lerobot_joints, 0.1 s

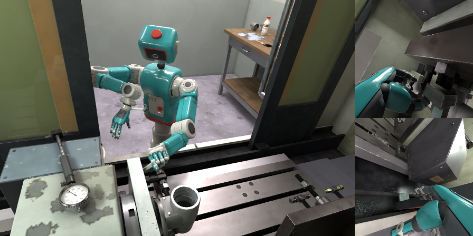R joints 111 16 -90 103 -112 89 -93, 373 22 979, 0 0 -100, 100 0 0, 63, tips 10 -8 81, 14 69 82, 3 70 83, -8 70 80, -19 69 68. L joints 69 23 -27 49 -92 -37 88, 570 300 1086, 70 71 0, -25 24 -94, 20, tips 10 -10 82, 10 -52 83, 4 -29 49, -7 -26 44, -14 -26 40. Torso joints 306. Camera 952 508 1568, -75 -33 -57, -45 89 7
{"right_j1.pos": 110.9, "right_j2.pos": 16.5, "right_j3.pos": -90.3, "right_j4.pos": 103.5, "right_j5.pos": -112.4, "right_j6.pos": 88.6, "right_j7.pos": -92.7, "right_grip.pos": 100, "right_thumb_x.pos": 9.8, "right_thumb_y.pos": -7.6, "right_thumb_z.pos": 81.3, "right_index_x.pos": 13.9, "right_index_y.pos": 69.4, "right_index_z.pos": 82.1, "right_middle_x.pos": 2.6, "right_middle_y.pos": 69.8, "right_middle_z.pos": 82.7, "right_ring_x.pos": -8.3, "right_ring_y.pos": 70.1, "right_ring_z.pos": 80.3, "right_little_x.pos": -18.6, "right_little_y.pos": 68.6, "right_little_z.pos": 67.6, "left_j1.pos": 69.1, "left_j2.pos": 22.6, "left_j3.pos": -27.5, "left_j4.pos": 49.0, "left_j5.pos": -92.4, "left_j6.pos": -36.8, "left_j7.pos": 88.2, "left_grip.pos": 32, "left_thumb_x.pos": 10.0, "left_thumb_y.pos": -10.0, "left_thumb_z.pos": 82.3, "left_index_x.pos": 9.9, "left_index_y.pos": -51.5, "left_index_z.pos": 82.8, "left_middle_x.pos": 3.9, "left_middle_y.pos": -29.1, "left_middle_z.pos": 49.1, "left_ring_x.pos": -6.5, "left_ring_y.pos": -26.3, "left_ring_z.pos": 43.9, "left_little_x.pos": -13.6, "left_little_y.pos": -26.0, "left_little_z.pos": 39.5, "t1.pos": 306.2}

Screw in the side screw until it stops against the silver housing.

{"right_j1.pos": 110.9, "right_j2.pos": 16.5, "right_j3.pos": -90.3, "right_j4.pos": 103.5, "right_j5.pos": -112.4, "right_j6.pos": 88.6, "right_j7.pos": -92.7, "right_grip.pos": 100, "right_thumb_x.pos": 9.8, "right_thumb_y.pos": -7.6, "right_thumb_z.pos": 81.3, "right_index_x.pos": 13.9, "right_index_y.pos": 69.4, "right_index_z.pos": 82.1, "right_middle_x.pos": 2.6, "right_middle_y.pos": 69.8, "right_middle_z.pos": 82.7, "right_ring_x.pos": -8.3, "right_ring_y.pos": 70.0, "right_ring_z.pos": 80.3, "right_little_x.pos": -18.6, "right_little_y.pos": 68.6, "right_little_z.pos": 67.6, "left_j1.pos": 70.3, "left_j2.pos": 22.5, "left_j3.pos": -28.5, "left_j4.pos": 46.6, "left_j5.pos": -93.6, "left_j6.pos": -37.0, "left_j7.pos": 90.8, "left_grip.pos": 32, "left_thumb_x.pos": 10.0, "left_thumb_y.pos": -9.3, "left_thumb_z.pos": 82.3, "left_index_x.pos": 9.9, "left_index_y.pos": -51.3, "left_index_z.pos": 82.8, "left_middle_x.pos": 3.9, "left_middle_y.pos": -29.1, "left_middle_z.pos": 48.5, "left_ring_x.pos": -5.9, "left_ring_y.pos": -26.4, "left_ring_z.pos": 43.4, "left_little_x.pos": -13.3, "left_little_y.pos": -26.0, "left_little_z.pos": 39.5, "t1.pos": 306.2}
